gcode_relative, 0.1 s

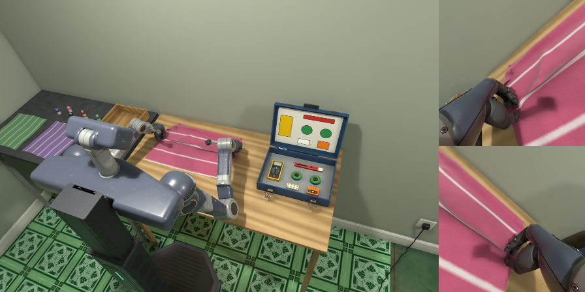R 592 -192 15, 0 0 -100, 100 6 0, 6, tips 15 32 125, 24 51 126, 6 54 125, -10 40 66, -22 39 59. L 589 250 15, 1 0 -100, -100 5 -1, 12, tips 14 -30 124, 24 -56 126, 6 -58 125, -10 -40 66, -21 -39 59. Base. Camera -366 -630 1250, 60 32 -74, 37 -92 -10

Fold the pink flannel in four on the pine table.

T1 G91 G1 X0.0 Y0.0 Z0.0 A0.0 B0.0 C0.0 S0.4
T1 M100 (index) 0.2 -1.3 -0.5
T1 M100 (middle) 0.0 -1.4 0.0
T2 G91 G1 X0.0 Y0.0 Z0.0 A0.0 B0.0 C0.0 S3.1
T2 M100 (index) 0.0 2.0 0.0
T2 M100 (middle) 0.0 1.2 0.0
